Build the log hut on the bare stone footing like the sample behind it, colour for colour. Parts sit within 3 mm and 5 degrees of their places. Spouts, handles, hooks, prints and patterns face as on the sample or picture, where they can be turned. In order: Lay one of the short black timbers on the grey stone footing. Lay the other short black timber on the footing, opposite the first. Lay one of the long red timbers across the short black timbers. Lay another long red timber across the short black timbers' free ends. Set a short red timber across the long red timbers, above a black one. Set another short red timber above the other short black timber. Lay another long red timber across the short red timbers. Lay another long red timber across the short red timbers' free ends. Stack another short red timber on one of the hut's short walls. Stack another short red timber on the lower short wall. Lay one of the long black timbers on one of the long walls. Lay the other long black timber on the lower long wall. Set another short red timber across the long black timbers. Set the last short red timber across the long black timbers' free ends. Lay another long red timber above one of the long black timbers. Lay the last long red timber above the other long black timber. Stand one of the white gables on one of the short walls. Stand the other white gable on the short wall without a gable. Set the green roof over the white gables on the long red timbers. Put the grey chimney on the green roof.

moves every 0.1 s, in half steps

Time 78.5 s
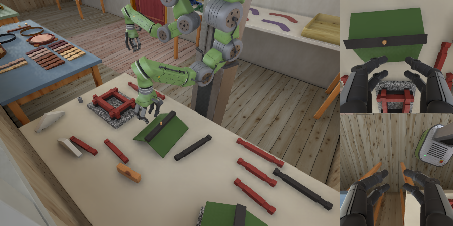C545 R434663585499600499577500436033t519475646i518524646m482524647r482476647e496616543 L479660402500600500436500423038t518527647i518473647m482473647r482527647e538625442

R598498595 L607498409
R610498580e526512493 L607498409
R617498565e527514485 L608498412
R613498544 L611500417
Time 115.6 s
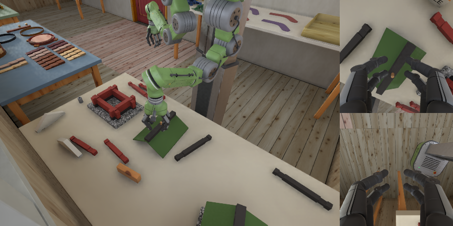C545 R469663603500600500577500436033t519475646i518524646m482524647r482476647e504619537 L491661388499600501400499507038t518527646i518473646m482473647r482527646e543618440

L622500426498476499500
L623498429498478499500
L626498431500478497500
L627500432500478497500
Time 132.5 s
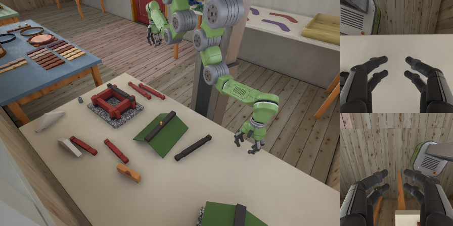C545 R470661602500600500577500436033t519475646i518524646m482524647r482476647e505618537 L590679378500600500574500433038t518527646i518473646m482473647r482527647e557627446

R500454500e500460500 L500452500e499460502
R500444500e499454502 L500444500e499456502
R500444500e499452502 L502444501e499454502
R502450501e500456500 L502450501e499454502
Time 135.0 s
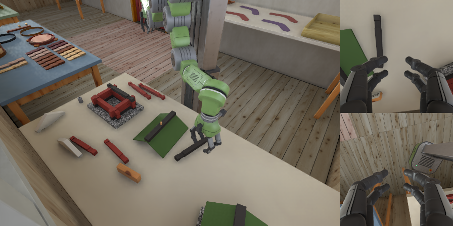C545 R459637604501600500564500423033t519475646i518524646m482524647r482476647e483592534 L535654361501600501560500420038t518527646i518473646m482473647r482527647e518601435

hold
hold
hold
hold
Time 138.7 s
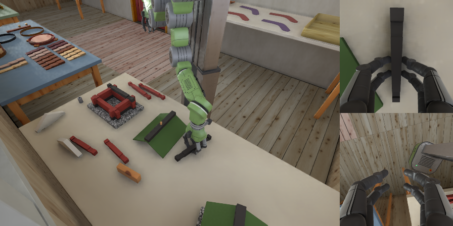C545 R461637605500600500564500423033t519475646i518524646m482524647r482476647e483592534 L531687380500600500560499420020t518517647i518481647m482483647r482519647e513609454

L500496500t500497499i500506498m500505498r500495498
L501486498t500492497i500512495m500512495r500489495
L499472494500502500500t500488495i500518492m500519492r500483492
L495442481500506500500t500488495r500483493
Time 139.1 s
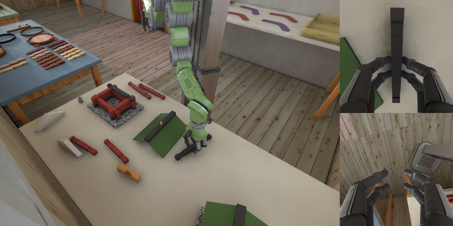C545 R461637605500600500564500423033t519475646i518524646m482524647r482476647e483592534 L531685380500600499560499420017t518516646i518483646m482484646r482517646e513608454

L486418463500510500500
L466402433500516500500
L444406415502524501500
L418428417502528501500
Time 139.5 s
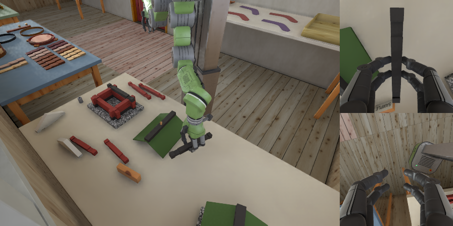C545 R461637605500600500564500423033t519475646i518524646m482524647r482476647e483592534 L524666368500600499550499413016t519516646i518484646m482484646r482517646e516606445

L397456434502530501500
L381480460500530500500
L373492486500530500500
L370498512500530503500
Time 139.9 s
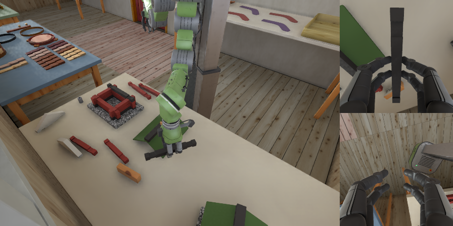C545 R461636605500600500564500423033t519475646i518524646m482524647r482476647e483592534 L500661358501600500531500405016t518516646i518484646m482484646r482517646e515604434

L374498530500532503500
L380498545499532502500
L384500556499530502500
L390500566500530503500
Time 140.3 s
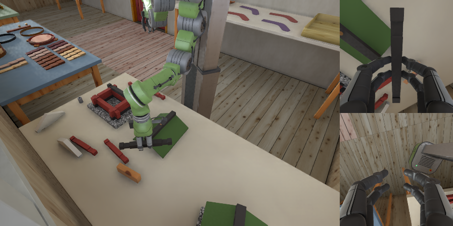C545 R461637605500600500564500423033t519475646i518524646m482524647r482476647e483592534 L475661367501600499509499400016t518516646i518484646m482484646r482517646e512605434

L395500575500530503500
L400498584500530503500
L407498592502530501500
L415498598502530501500e493498509
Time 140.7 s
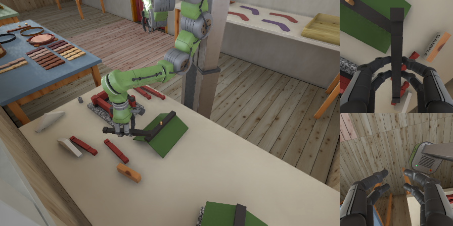C545 R461637605500600500564500423033t519475646i518524646m482524647r482476647e483592534 L453661383501600499487499401016t518516646i518484646m482484646r482517646e510605435

L421500603502532501500e494498511
L430500608503530502500e494502511
L435500612503530502500e490504510
L436500613502530501500e483504509
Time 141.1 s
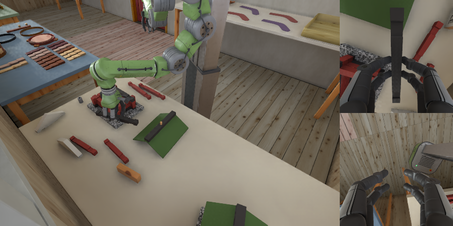C545 R461637605500600500564500423033t519475646i518524646m482524647r482476647e483592534 L438661406501600499465500406016t518516646i518484646m482484646r482517646e507605437

L435498612502530501500e474502507
L432498609502530501500e461498507
L428500604502530501500
L432504589502528501500
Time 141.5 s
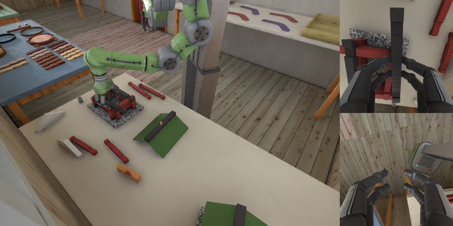C545 R461637605500600500564500423033t519475646i518524646m482524647r482476647e483592534 L423661428501600499446499416016t518516646i518484646m482484646r482517646e499604439

L441506571503522502500
L462506544503514502500
L481504521
L495502506502502501500
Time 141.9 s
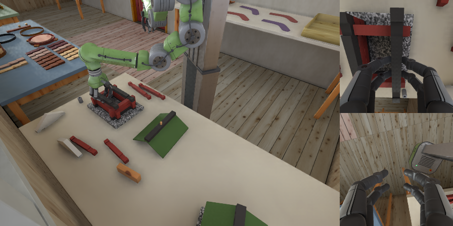C545 R461637605500600500564500423033t519475646i518524646m482524647r482476647e483592534 L414663439501600499437500422016t519516646i518484646m482484646r482517646e491603441

hold
hold
hold
hold
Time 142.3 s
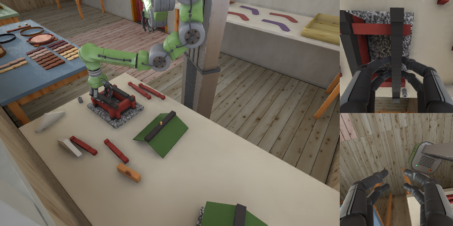C545 R461637605500600500564500423033t519475646i518524646m482524647r482476647e483592534 L414663439500600500437500423016t518516646i518484646m482484646r482517646e491603441

hold
hold
L504496498
hold
hold
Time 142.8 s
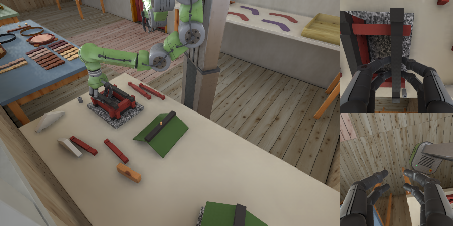C545 R461637605500600500564500423033t519475646i518524646m482524647r482476647e483592534 L414663439500600500437500423016t518516646i518484646m482484646r482517646e491603441

hold
hold
L503502500500502500500
L503506500498504499500
L503508500
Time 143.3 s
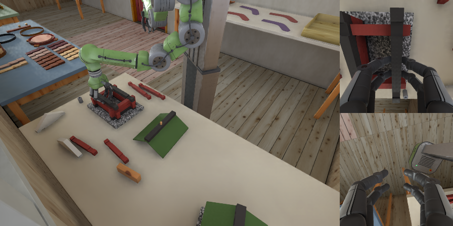C545 R461637605500600500564500423033t519475646i518524646m482524647r482476647e483592534 L414664439501600499436500423016t518516646i518484646m482484646r482517646e491604441

L503508500
L503508500
L503508500
L503510500
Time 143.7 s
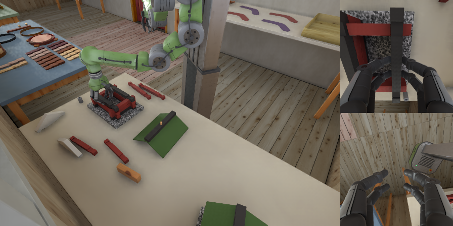C545 R461637605500600500564500423033t519475646i518524646m482524647r482476647e483592534 L414667439501600499435500424016t519516646i518484646m482484646r482517646e490604441

L503508500
L503504500
L503502500
hold
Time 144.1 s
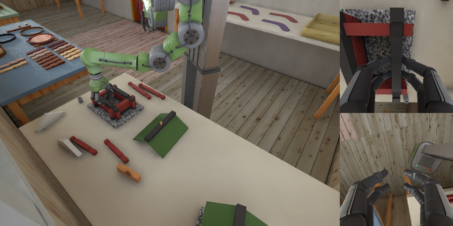C545 R461637605500600500564500423033t519475646i518524646m482524647r482476647e483592534 L414668439501600499435500424016t519516646i518484646m482484646r482517646e491605441

hold
L503496500t500490495i500515494m500514494r500487495
Lt500496498i500506498m500506498r500494498
Lt500501500i500499500m500499500r500501500
Lt500501500
L501494498t500501500i500498500m500498500r500501500
Lt500502500i500498500m500498500r500502500
L503494500t500504500i500496500m500495500r500504500
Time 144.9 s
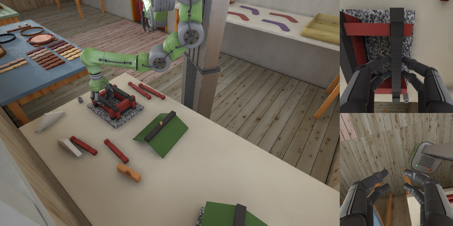C545 R461637605500600500564500423033t519475646i518524646m482524647r482476647e483592534 L414668439501600499435500424022t519519646i518481647m482482646r482519646e491605441

L503490500t500508500i500492500m500492500r500508500
L504480498m500492500
L504470495m500495500
L510462480
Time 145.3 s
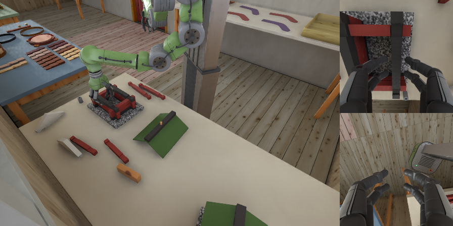C545 R461637605500600500564500423033t519475646i518524646m482524647r482476647e483592534 L414664439501600499435500424037t519526646i518474647m482474646r482526646e491604441

L518460458
L529472428502502501500
L540488401
L548498385500502500500
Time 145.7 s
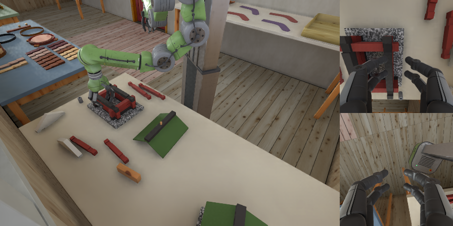C545 R461637605500600500564500423033t519475646i518524646m482524647r482476647e483592534 L419659425500600500435500424037t519526646i518473647m482473646r482527646e495603438

L549500380500502500500
L550506379
L549516376498502499500
L548540378498504499500
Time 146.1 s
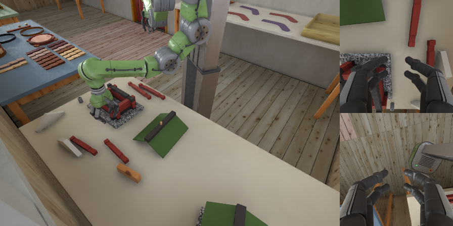C545 R461637605500600500564500423033t519475646i518524646m482524647r482476647e483592534 L429661400500600501434501425037t519526646i518473647m482473646r482527646e499603433

L546560381
L544570392497502500500
L535564410
L523544442
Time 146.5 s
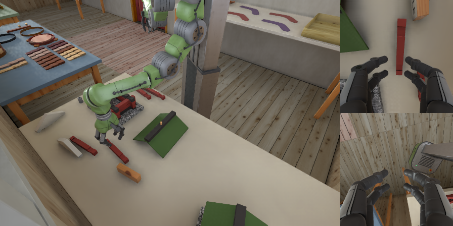C545 R461637605500600500564500423033t519475646i518524646m482524647r482476647e483592534 L438675378500600501432501426037t519526646i518473647m482473646r482527646e497605426

L514522470
L506508489
hold
hold
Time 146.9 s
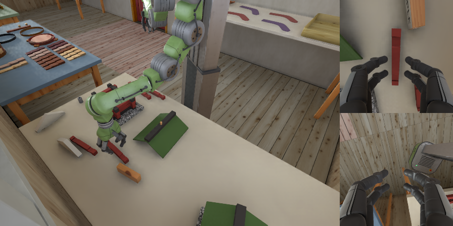C545 R461637605500600500564500423033t519475646i518524646m482524647r482476647e483592534 L439678374500600500432500426038t519526646i518473647m482473646r482527646e497606424

hold
hold
hold
L503516502t500496500i500505500m500505500r500496500
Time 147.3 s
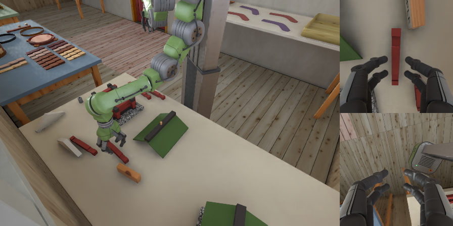C545 R461637605500600500564500423033t519475646i518524646m482524647r482476647e483592534 L439678374500600500432500426037t519526646i518473647m482473646r482527646e497606424

L502534504
L503538502500502500500i500505500m500505500r500496500
L500528500t500496500i500505500m500505500r500496500
L503518500500500500500i500505500m500505500r500496500
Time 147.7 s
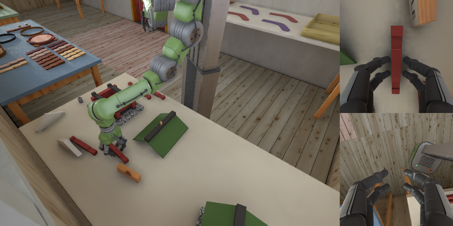C545 R461637605500600500564500423033t519475646i518524646m482524647r482476647e483592534 L439686374500600500432500427025t519521646i518480647m482480646r482522646e496607424

Lt500496500i500505500m500505500r500496500
Lt500496500i500505500m500505500r500496500
Li500505500m500505500r500496500
L502490501t500501500i500501500m500501500r500495500
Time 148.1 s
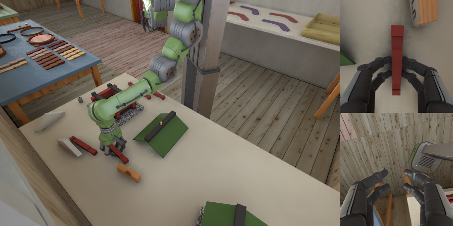C545 R461637605500600500564500423033t519475646i518524646m482524647r482476647e483592534 L439686374500600500432500427019t519518646i518483647m482484647r482519647e496607424

L500478503t500497499i500507498m500506498r500494498
L497452513500506500500t500491497i500513494m500513494r500488495
L492428527500514500500t500487495i500518492m500519492r500483493
L483412553500526500500r500483493
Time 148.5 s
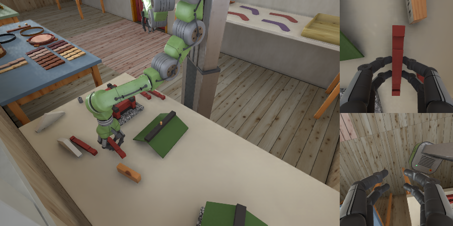C545 R461637605500600500564500423033t519475646i518524646m482524647r482476647e483592534 L438678376500600500429500430017t519518646i518485646m482485646r482517646e497606426

L475406577500538500500m500517493
L467408596501546498500
L463416606501552498500
L460438609501554498500
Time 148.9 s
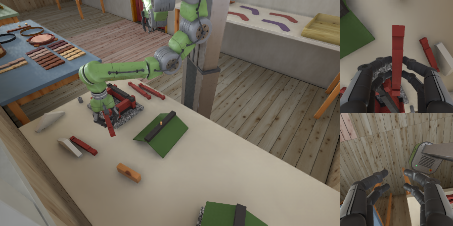C545 R461637605500600500564500423033t519475646i518524646m482524647r482476647e483592534 L431658398500600499409499459016t519517646i518485646m482485646r482517646e499602432

L460462611503556500500
Re500504500 L460482611503556500500e491486521
L462492610503556500500
L462498610502554501500
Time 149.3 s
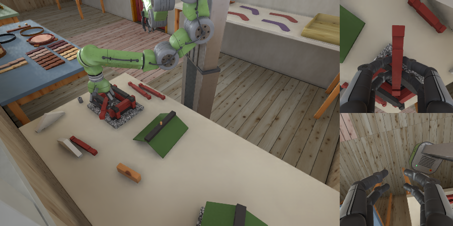C545 R461637605500600500564500423033t519475646i518524646m482524647r482476647e483592534 L422655420500600499400500498016t519517646i518485646m482485646r482517646e498599437

L460498611502554501500
L462500613502556501500
L462502610503556500500
L463510608503554500500
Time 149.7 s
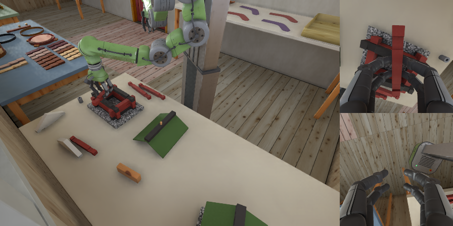C545 R461637605500600500564500423033t519475646i518524646m482524647r482476647e483592534 L414656443501600500407501536016t519517646i518485646m482485646r482517646e492598441

L462512603502550501500
L471514589502544501500
L478512569502536501500
L487508543502522501500
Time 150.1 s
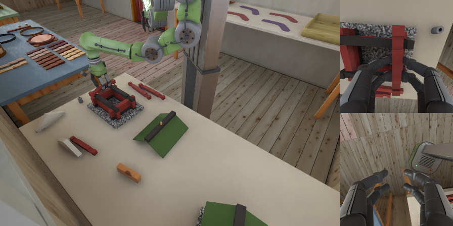C545 R461637605500600500564500423033t519475646i518524646m482524647r482476647e483592534 L408659461501600499421501562016t519517646i518485646m482485646r482517646e484597447

L494502521502510501500
L501500506502504501500
L502498501
hold
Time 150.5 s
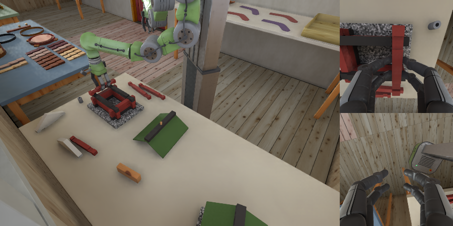C545 R461637605500600500564500423033t519475646i518524646m482524647r482476647e483592534 L407660462500600500423500564016t519517646i518485646m482485646r482517646e483597448

hold
hold
L504500498
L505506497
L505508497
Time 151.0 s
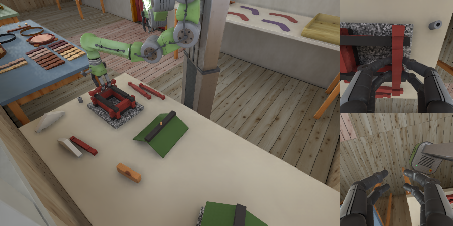C545 R461637605500600500564500423033t519475646i518524646m482524647r482476647e483592534 L408661462500600500423500564016t519517646i518485646m482485646r482517646e483597448

L504508498
L504508498
L504508498
L503508500
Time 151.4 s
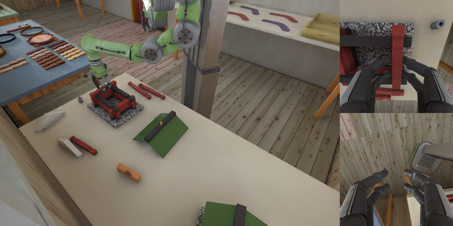C545 R461637605500600500564500423033t519475646i518524646m482524647r482476647e483592534 L408664462500600500423500564016t519517646i518485646m482485646r482517646e483598447

L501508498
L501506498
L504504498
hold
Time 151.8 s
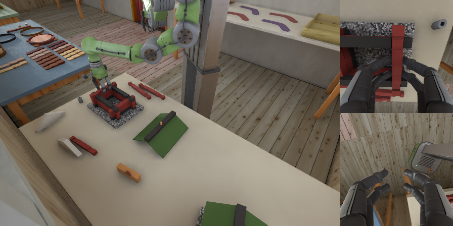C545 R461637605500600500564500423033t519475646i518524646m482524647r482476647e483592534 L408665462500600500423500564016t519517646i518485646m482485646r482517646e483599447

hold
Lt500492497i500511496m500512496r500488496
L503496500t500498499i500503499m500503499r500496499
Lt500501500i500499500m500499500r500501500
Lt500501500i500499500m500499500r500501500
Lt500502500i500499500m500499500r500502500
Lt500502500i500498500m500498500r500502500
L503494500t500506500i500492500m500492500r500506500
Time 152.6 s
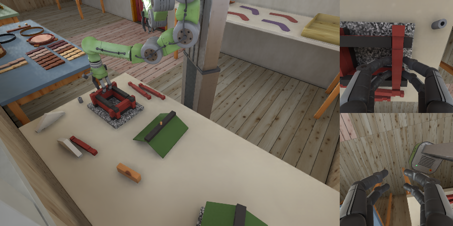C545 R461637605500600500564500423033t519475646i518524646m482524647r482476647e483592534 L408665462500600500423500564023t519521646i518482646m482482647r482520646e483599448

L503490500
L502482497500498500500i500494500
L502472494m500497500
L502462481500490500500r500501500
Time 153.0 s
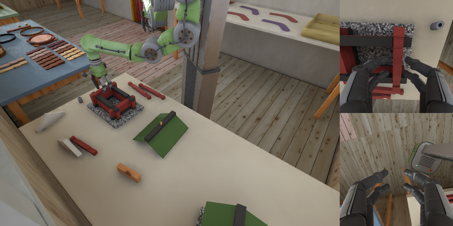C545 R461637605500600500564500423033t519475646i518524646m482524647r482476647e483592534 L408661461500600500422500563034t519525646i518475647m482475647r482525646e483598447

L503458464500480500500
L505470435500464500500
L506486408500450500500
L506496390500440500500t500500501
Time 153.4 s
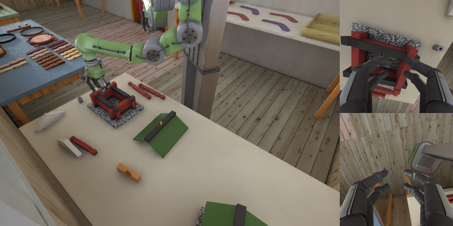C545 R461637605500600500564500423033t519475646i518524646m482524647r482476647e483592534 L408656447500600501407500538035t519525646i518475647m482474647r482525647e485597444

L506498380500434500500
L505498377499432502500
L504496378497432500500
L506498380498432499500
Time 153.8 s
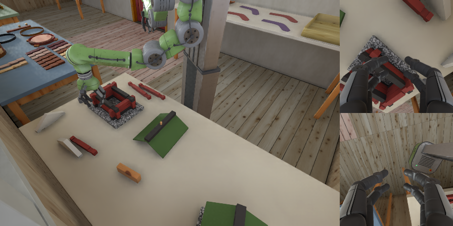C545 R461637605500600500564500423033t519475646i518524646m482524647r482476647e483592534 L409657421500600501401500490035t519525647i518475647m482474647r482525647e485598436

L506502380498432499500
L507516378498432499500
L507532378497432500500
L506552380499432502500
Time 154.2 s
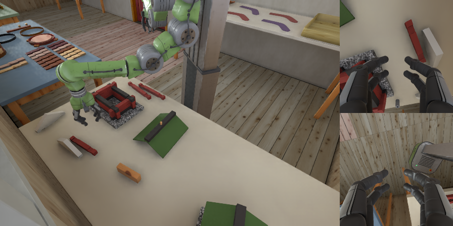C545 R461637605500600500564500423033t519475646i518524646m482524647r482476647e483592534 L410662396500600501418501443035t519525647i518475647m482474647r482526647e481598427

L505566384499434502500
L504568398499442502500
L503558418497454500500
L502538448497472500500
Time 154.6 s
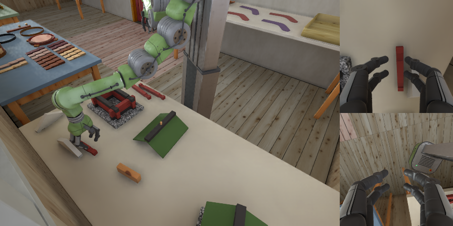C545 R461637605500600500564500423033t519475646i518524646m482524647r482476647e483592534 L410675376501600501445501416035t519525647i518475647m482474647r482526647e475597416

L503518474499486502500
L502504494
L502498501499498502500
hold
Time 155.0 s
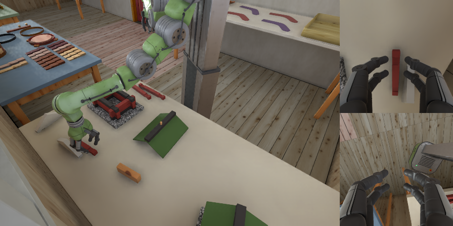C545 R461637605500600500564500423033t519475646i518524646m482524647r482476647e483592534 L410677374500600501449500414035t519525647i518475647m482474647r482526647e474597414

hold
hold
hold
hold
hold
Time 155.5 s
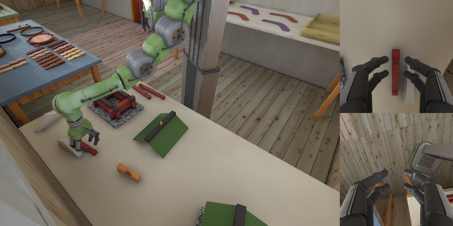C545 R461637605500600500564500423033t519475646i518524646m482524647r482476647e483592534 L410677374500600500449500414035t519525647i518475647m482474647r482526647e474597414

hold
L503506502t500498500i500502500m500502500r500499500
L503516502t500494498i500507498m500507498r500493498
L503528502498500499500t500498500i500502500m500502500r500498500
L503532502t500497499i500504499m500504499r500496499
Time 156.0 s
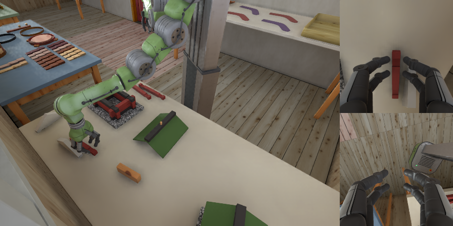C545 R461637605500600500564500423033t519475646i518524646m482524647r482476647e483592534 L410680374500600500449500414027t519522646i518478646m482478646r482522646e473597414

L502526501t500501501i500499501m500499501r500501501
L503516500i500499501
L502506501
hold
